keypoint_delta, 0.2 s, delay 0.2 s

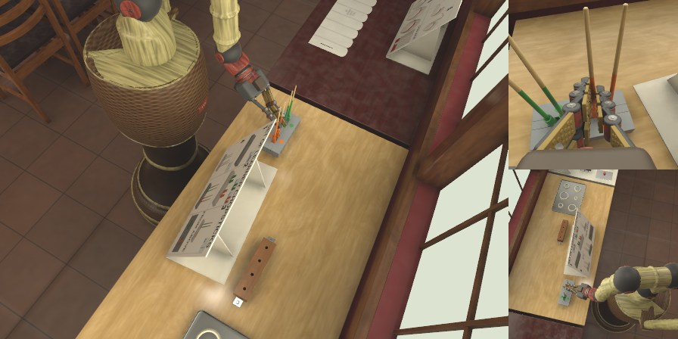R 144 912 672, 63 60 -49, -62 1 -78, 5. Base. Camera 1021, 6 88 47, 100 -7 0

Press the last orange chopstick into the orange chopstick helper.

R501503500508500512490500489 B500500500
